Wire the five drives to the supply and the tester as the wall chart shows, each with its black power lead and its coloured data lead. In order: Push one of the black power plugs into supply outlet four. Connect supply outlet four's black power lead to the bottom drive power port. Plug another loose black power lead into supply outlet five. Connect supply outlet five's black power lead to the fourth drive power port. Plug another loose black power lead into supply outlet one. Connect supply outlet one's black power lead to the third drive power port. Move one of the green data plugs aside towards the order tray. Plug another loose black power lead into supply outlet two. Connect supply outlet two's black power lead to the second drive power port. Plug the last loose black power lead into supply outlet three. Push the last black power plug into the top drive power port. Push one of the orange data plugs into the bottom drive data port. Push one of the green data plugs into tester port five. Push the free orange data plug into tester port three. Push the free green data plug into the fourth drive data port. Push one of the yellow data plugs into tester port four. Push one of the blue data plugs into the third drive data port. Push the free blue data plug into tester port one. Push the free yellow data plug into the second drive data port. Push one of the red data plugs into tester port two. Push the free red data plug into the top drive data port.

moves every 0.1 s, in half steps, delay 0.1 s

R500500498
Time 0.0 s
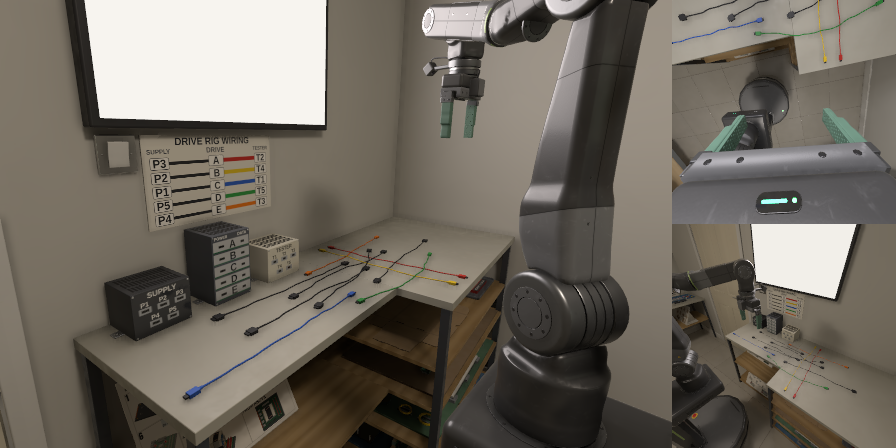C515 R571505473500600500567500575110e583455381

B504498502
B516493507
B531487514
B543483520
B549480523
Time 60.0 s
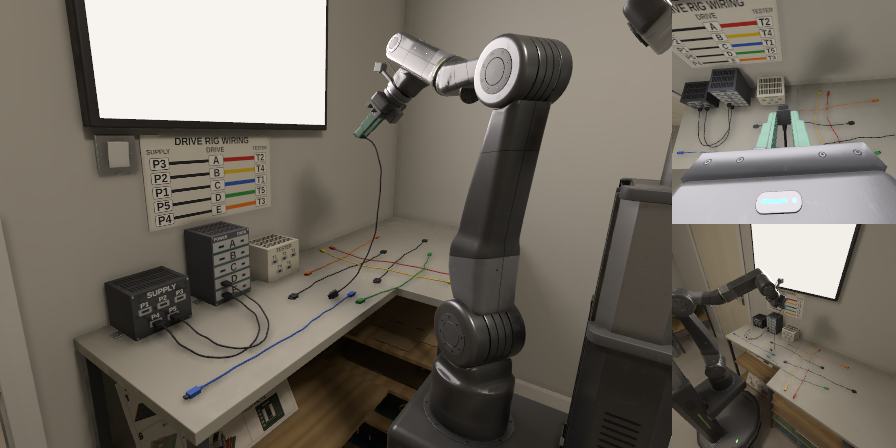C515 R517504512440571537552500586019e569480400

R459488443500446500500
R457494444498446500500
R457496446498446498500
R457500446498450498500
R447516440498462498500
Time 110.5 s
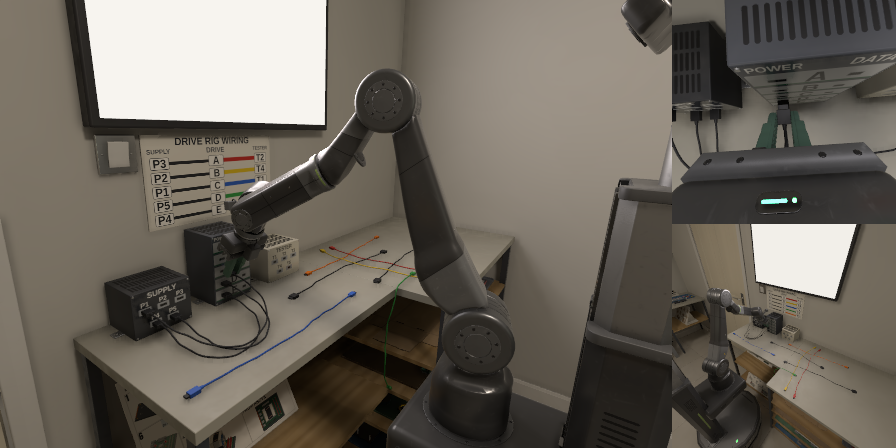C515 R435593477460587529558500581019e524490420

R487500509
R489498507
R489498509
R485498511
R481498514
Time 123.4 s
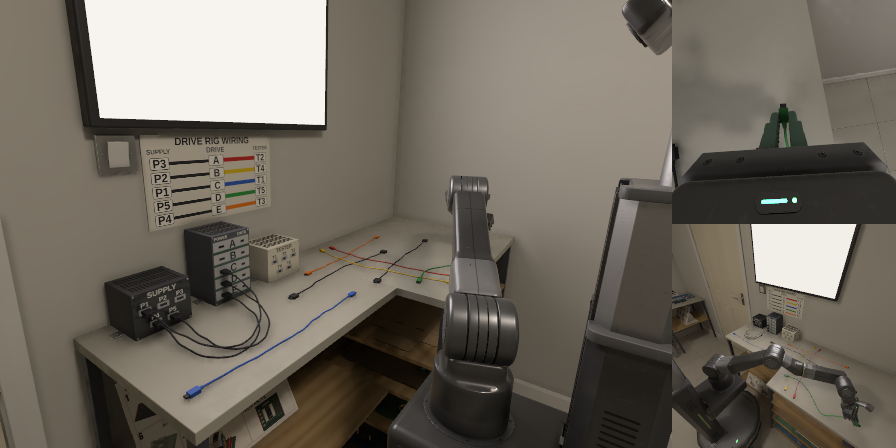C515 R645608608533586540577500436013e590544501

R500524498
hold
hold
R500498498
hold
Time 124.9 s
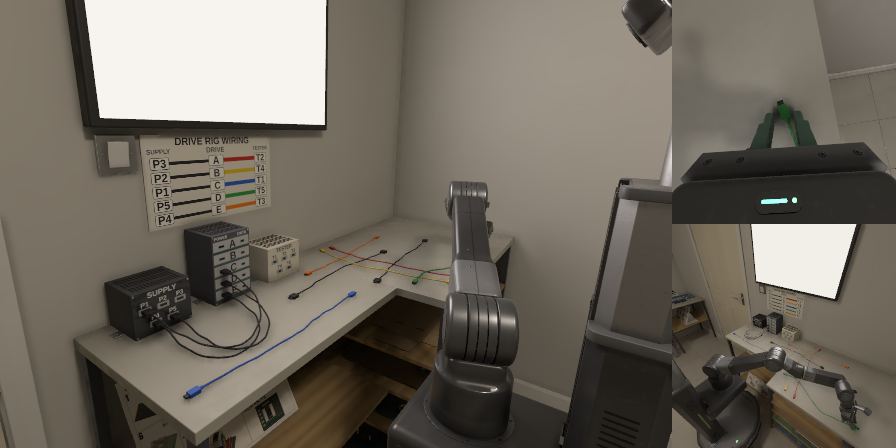C515 R645613608532587538577500436029e590546502

R459470463500472500500
R450486456500458500500
R444492453500450500500
R440494451500446502500
R438496451500444502500
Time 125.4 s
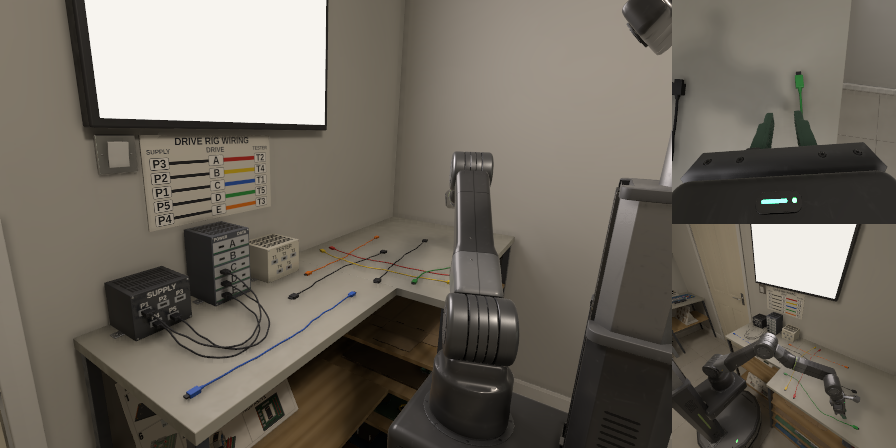C515 R632608597518587547594499466029e587526491

R440496453500444500500
R440496453500444500500
R440496453500444500500
R440496451500444500500
R440496451498444500500
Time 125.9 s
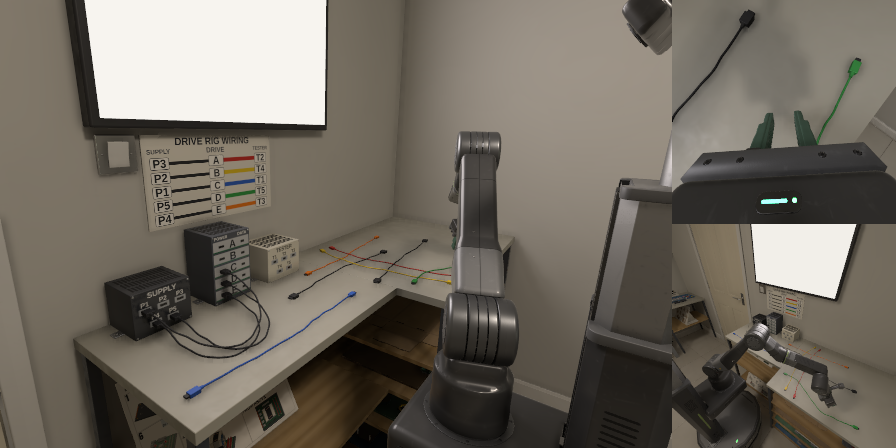C515 R616607585492586550598499517029e586514481

R440496451498444500500
R438496451498442500500
R438496453500442502500
R438496453500444502500
R440496453500444500500
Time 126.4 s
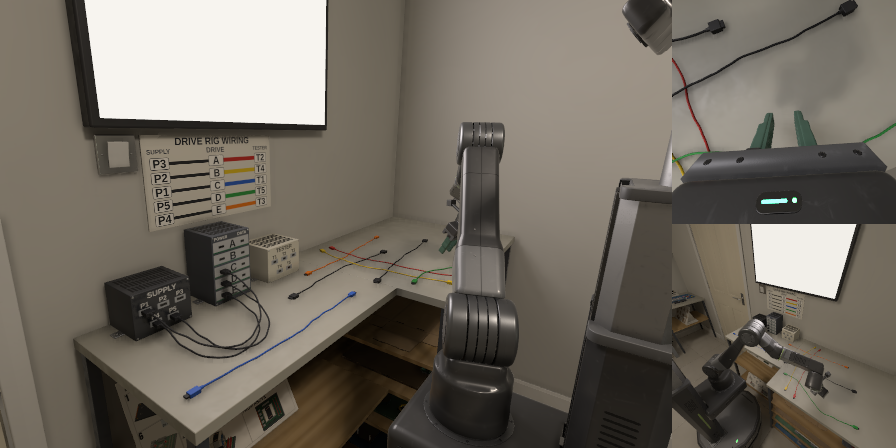C515 R599607572468586539576500565029e585508476

R440496451500444500500
R440498451498444500500
R440498451498444500500
R438496453500444500500
R440496451500444500500
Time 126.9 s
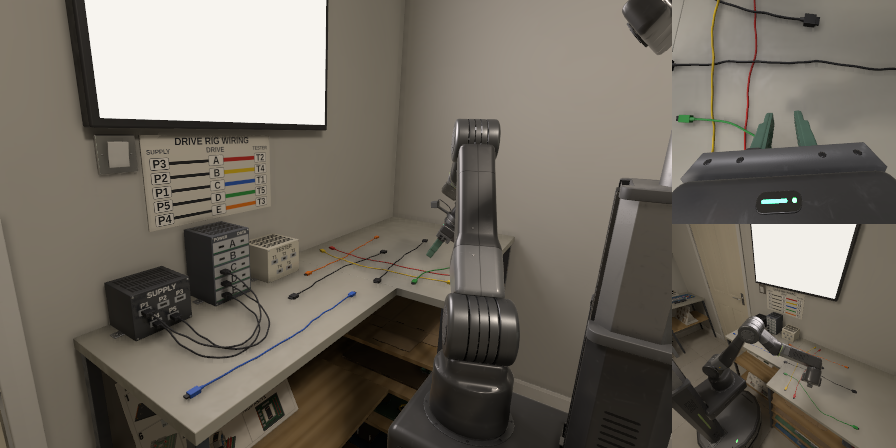C515 R583606560453587517534500594029e582507475

R440496451500444500500
R440496451500444500500
R438496451500444500500
R438498453500446500500
R440498453498446500500
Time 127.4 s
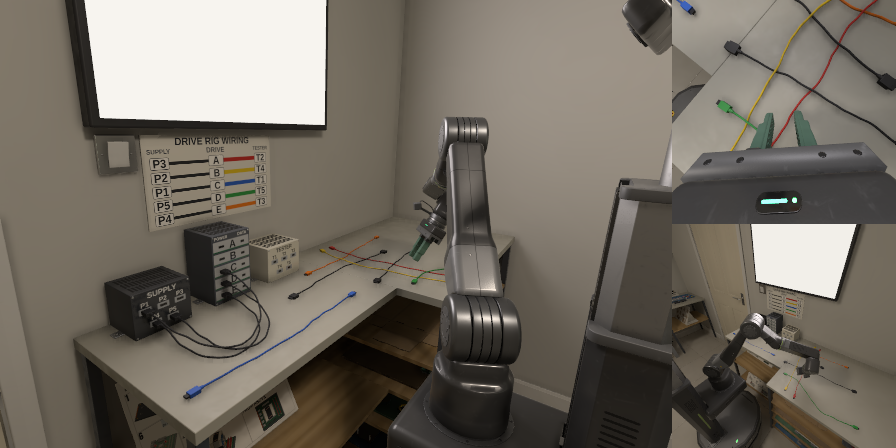C515 R566605547451587491482499598029e574506475

R440496451498444500500
R440496451500444500500
R440496453500446500500
R440496453500446500500
R442496453500446500500
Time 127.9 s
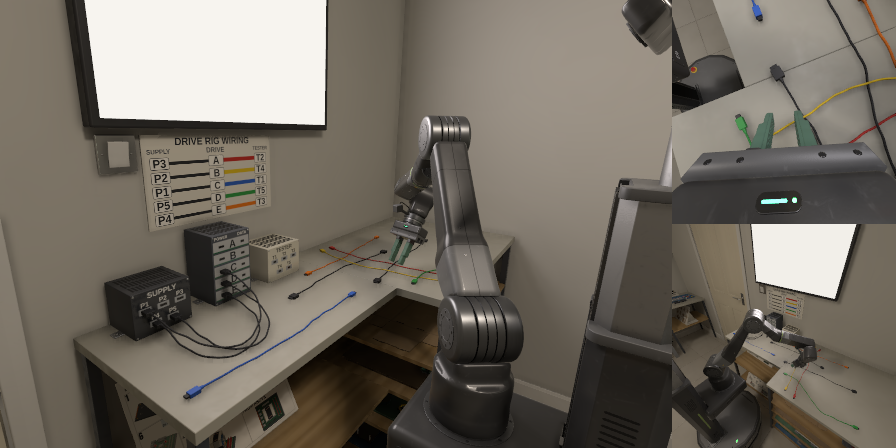C515 R549605535462587467435500576029e564505474

R446498455500450500500
R455504462500460500500
R467510469500472500500
R480514476500484502500
R491512485500492502500
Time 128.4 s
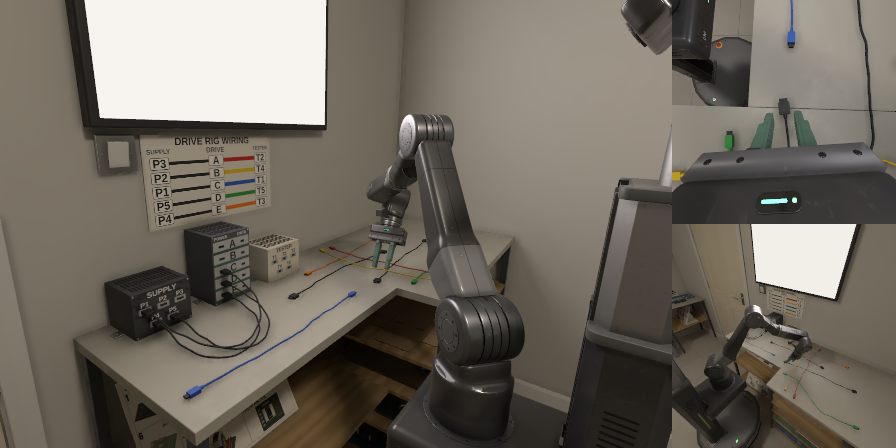C515 R537606525477587456412500547029e553505472

R495508492500498500500
R498506496
R500502496
hold
hold
hold
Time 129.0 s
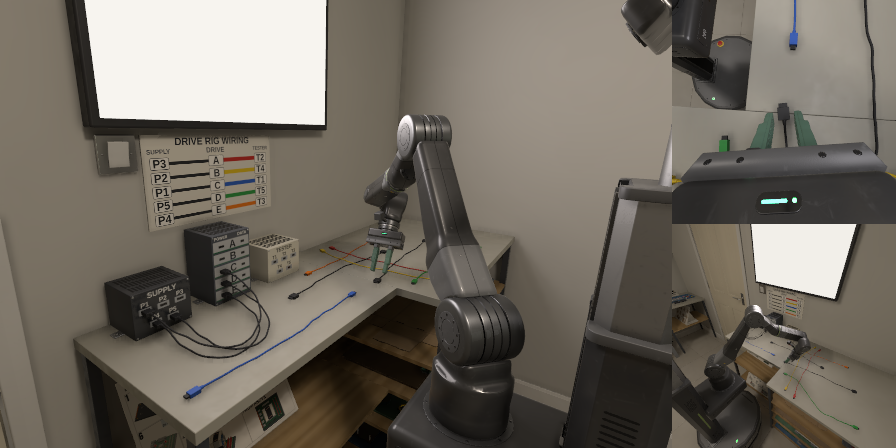C515 R536608523477587455411500545029e552505472

R499512494
R499526490500498500500
R497526490
R497518492500498500500
R499512492
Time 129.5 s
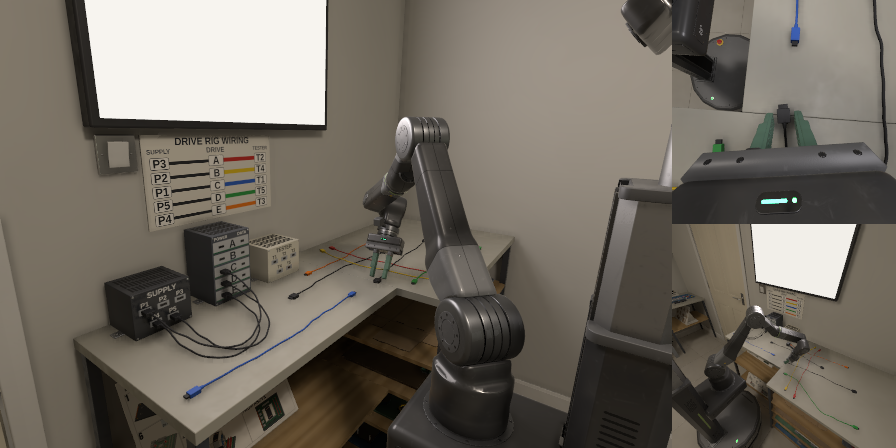C515 R535613522478587455410500544029e551506474

hold
R500502498
hold
hold
R500500498500500500471
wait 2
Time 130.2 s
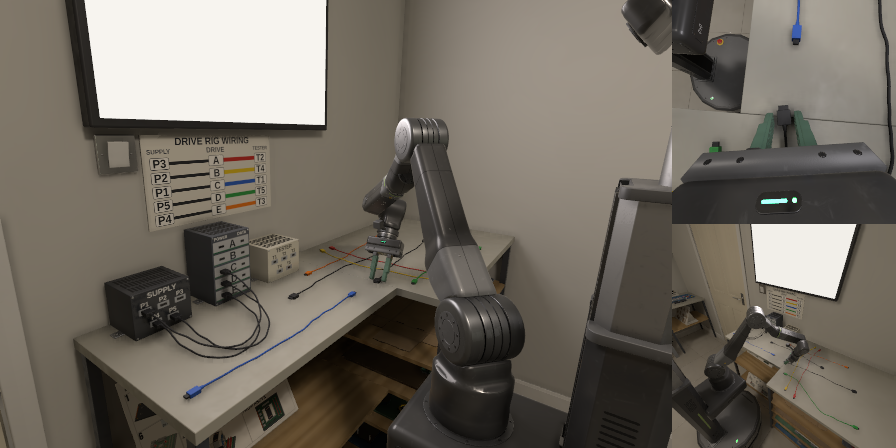C515 R535615522478586455410500544028e550507474

hold
R502494496
R502474496500502500500
R500448498500506500500
R496418498496516502500
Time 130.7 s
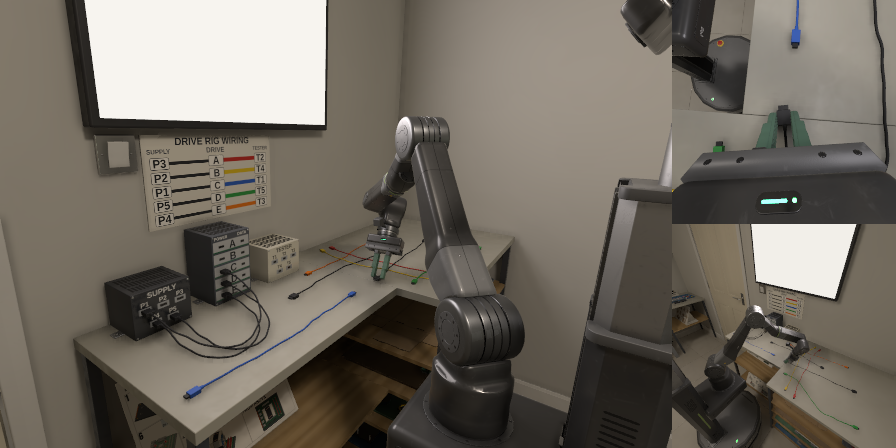C515 R535611522477586455411500545019e551506473

R490396499491526507500
R488384501489532509500
R486378499489536509500
R486376497491538509500
R484376497491538509500
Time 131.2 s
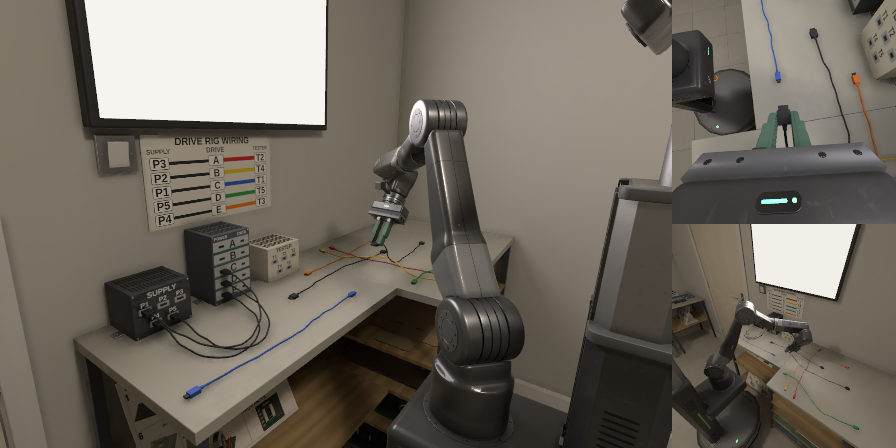C515 R532582522460581457426500568019e556498463

R484378499493538509500
R482378498493540509500
R482378496495540508500
R482378496497538508500
R480380496497538508500
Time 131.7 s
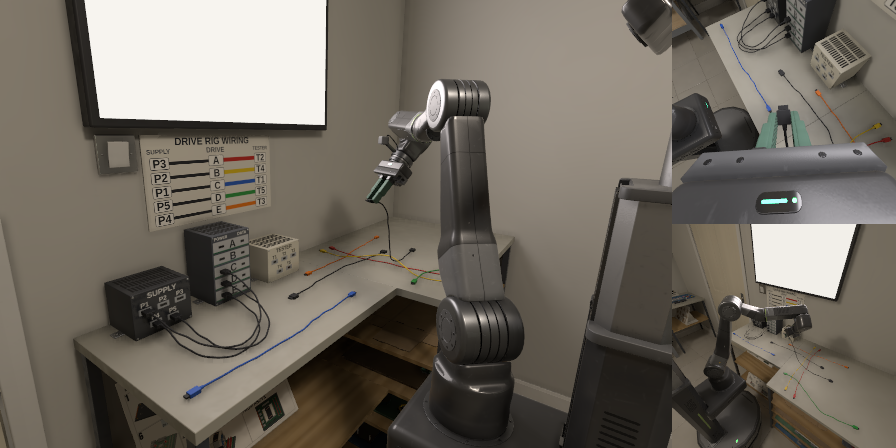C515 R528549522441575471456500590019e562489448

R473388494497536508500
R461410485497530506500
R444434475498522504500
R420464463500512504500
R403488452500506502500
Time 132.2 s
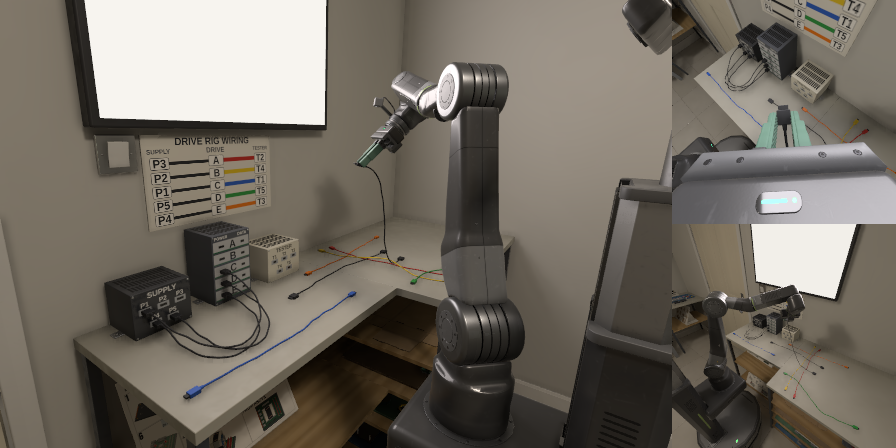C515 R516525518431571487482500598019e563484433

R393500447
R391504445
R393506445
R393504445
R393504445
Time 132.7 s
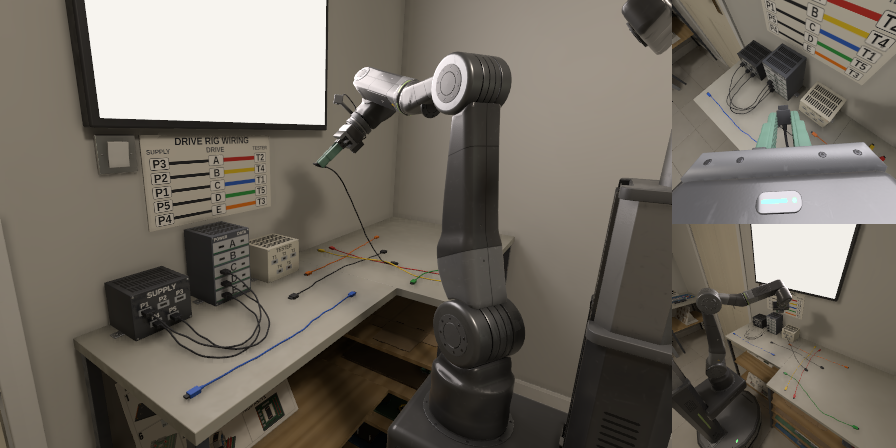C515 R487526505431571488483500599019e559482424

R393506445
R395510445500502500500
R401520442500504500500
R414538435502510498500
R428556432501518494500
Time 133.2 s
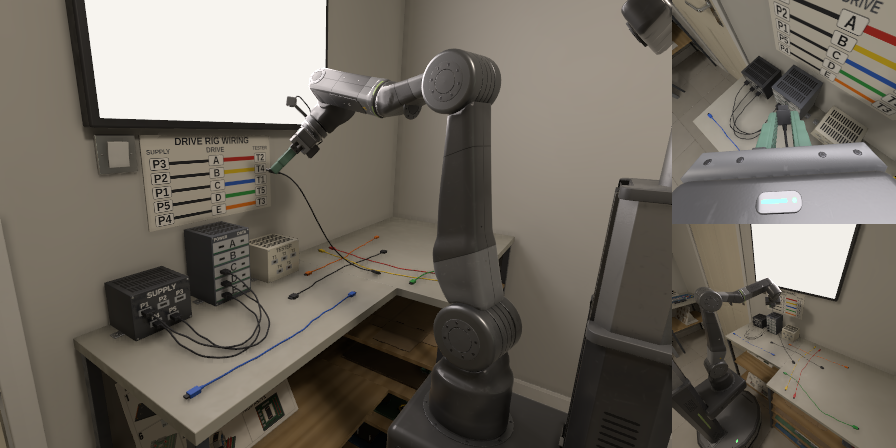C515 R459529490431571490485500599019e554482420

R440568429501524492500
R448576430501526492500
R454580432499526492500
R456584432499526490500
R456586434499526490500
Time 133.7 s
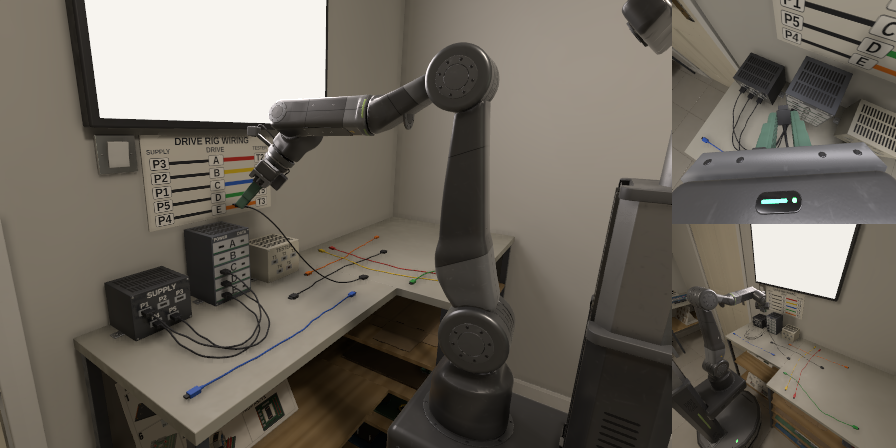C515 R443550472436577505508500600019e553481414

R456586436499526492500
R456588438497526492500
R456590438497526492500
R459592439497526490500
R459592439495526492500
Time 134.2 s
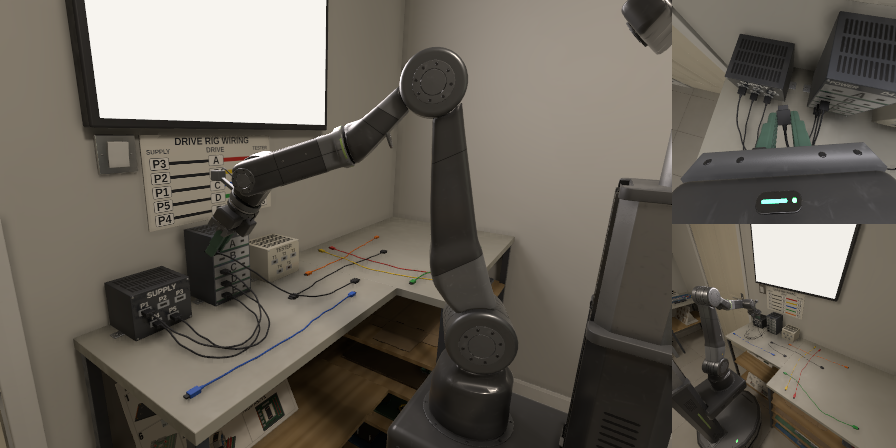C515 R431574454446582518532500595019e540484411

R459590441495526492500
R459588445495526492500
R456574460495524494500
R454554476498520498500
R461532493498514500500
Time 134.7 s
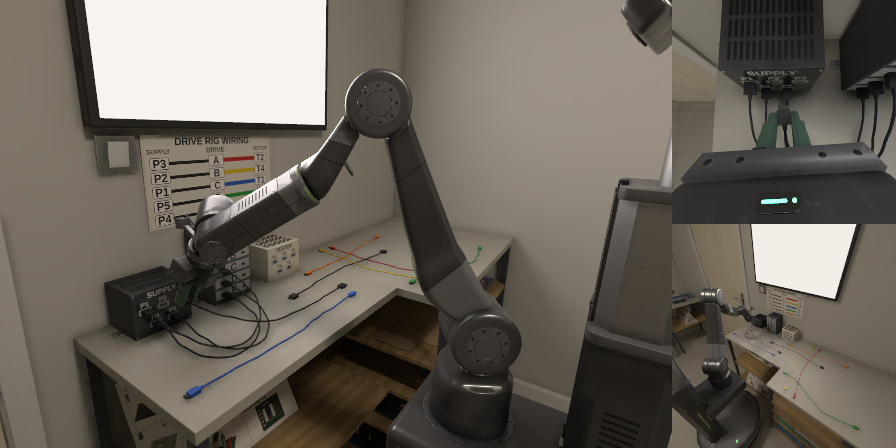C515 R418597441457586527553500585019e518492408

R470514505500510500500
R481504510
R489500507
R496498504
R500496504
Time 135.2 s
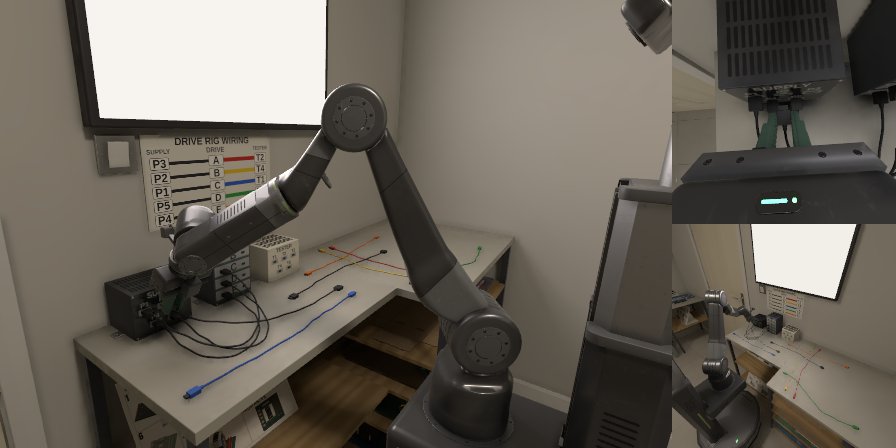C515 R411600442459586529558499582019e509497407

hold
hold
R502498500
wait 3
R504496502
R506496501
hold
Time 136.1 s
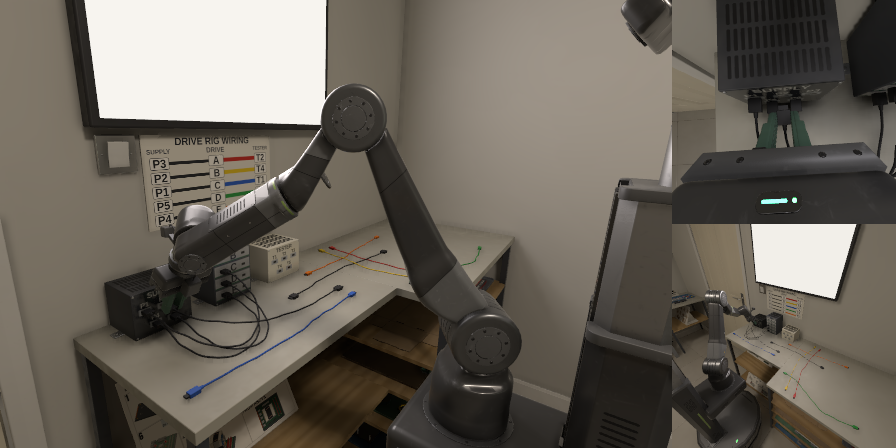C515 R411600442459586529558500582019e509497408

hold
hold
R495500506
R487500511498500502500
R487500511
R491498509
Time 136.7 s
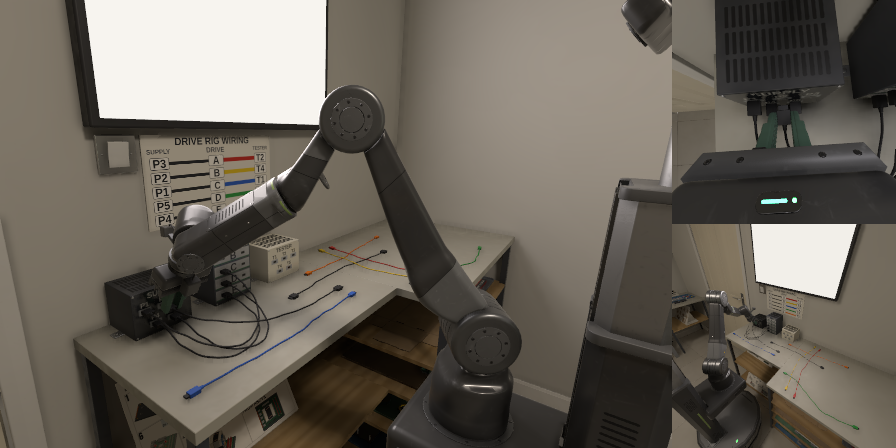C515 R410600443459586529558500582019e508498408

R489498509
R487498509
R483498514
R479500516
R483500514
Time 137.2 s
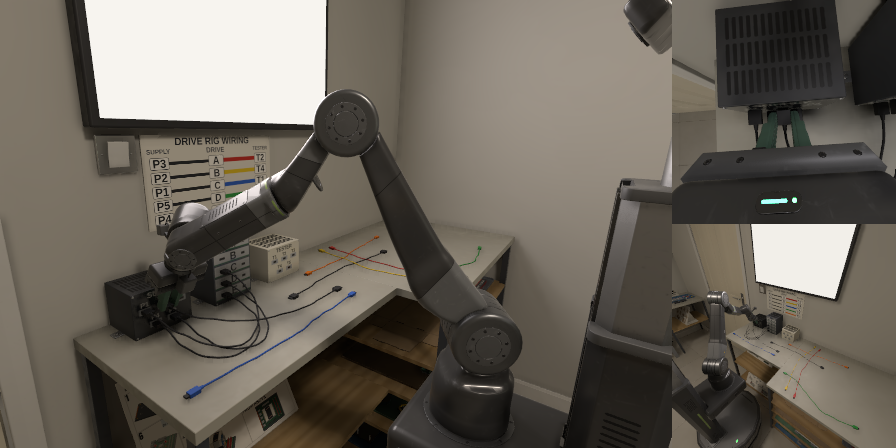C515 R407600445459587528558500582019e505500409

R489500511
R496500504
R506500497
R508500497502500502500
R508498497
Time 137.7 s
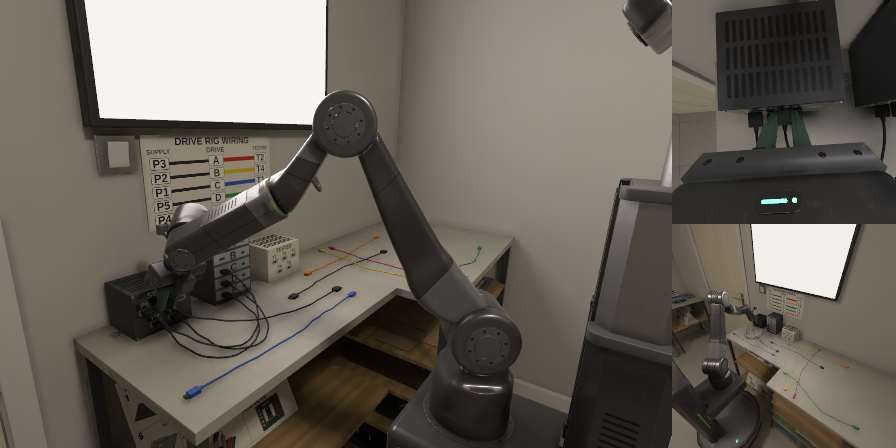C515 R407600445458586528558501582019e506499409

hold
hold
R504496500500500500500
hold
hold
hold
R504498500500500500510
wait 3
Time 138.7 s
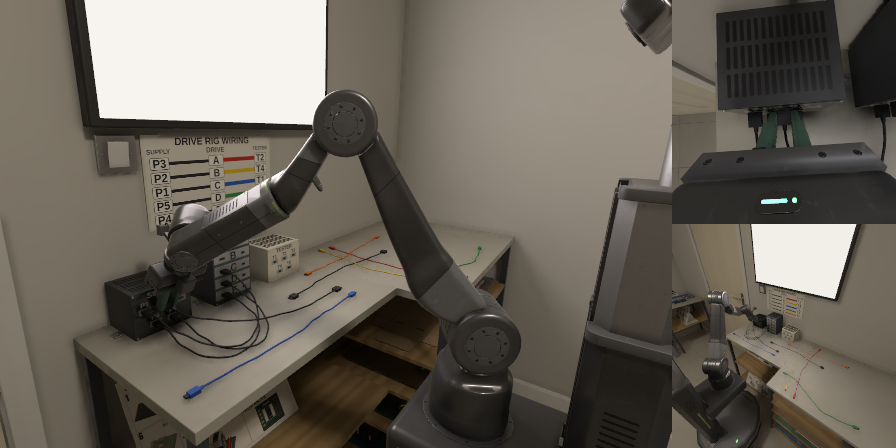C515 R407600445458586529558500582019e506499409

hold
hold
R508490497
R524476496500504500500
R544466502500512500500
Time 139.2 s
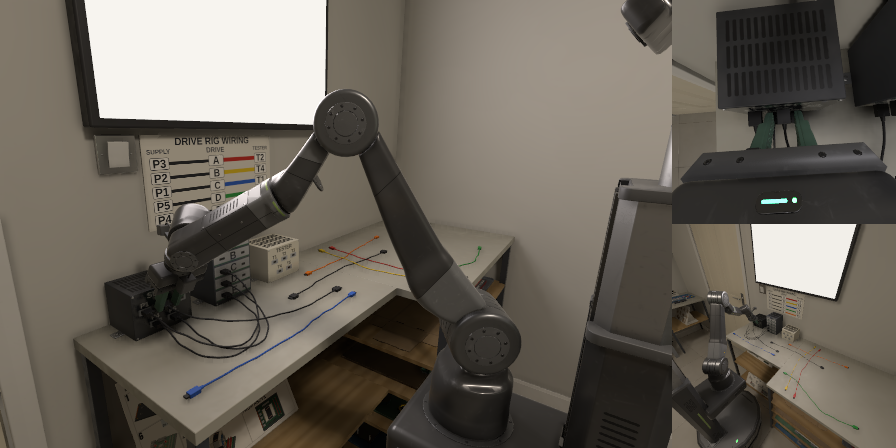C515 R408600445458586529558500582029e506499409

R568472524500526500500
R589482549500538498500
R602488563500548498500
R609490571500554500500
R611494573500554500500
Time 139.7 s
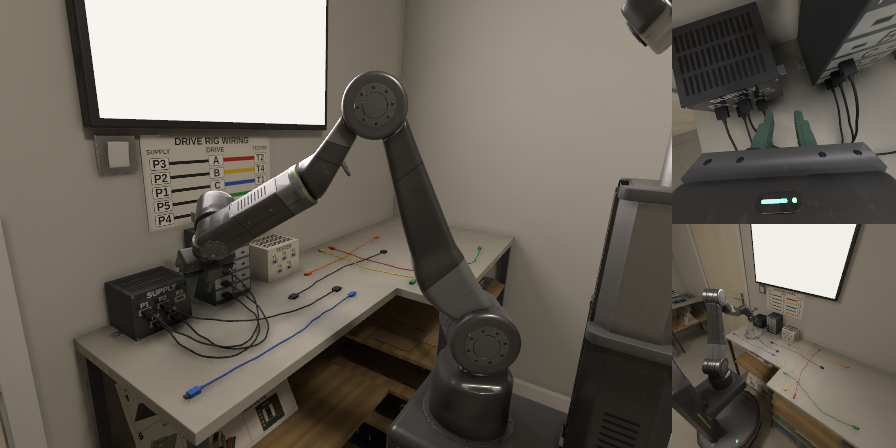C515 R427594453468587539578500563029e518492410

R611498573500554500500
R611502571500556500500
R611506571500556500500
R611512571500554498500
R609516571500554498500
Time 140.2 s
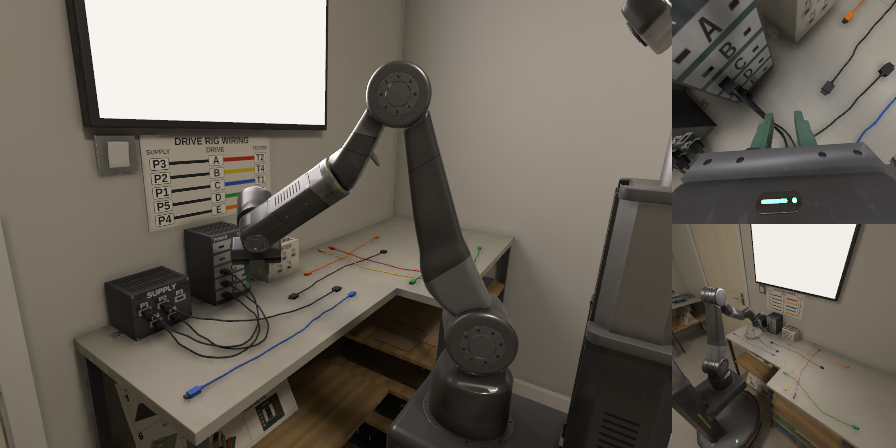C515 R456594472491587549599501517029e528488414

R606520569502554498500
R606524569502554498500
R606526569500554500500
R602528565500552500500
R589526558500544500500
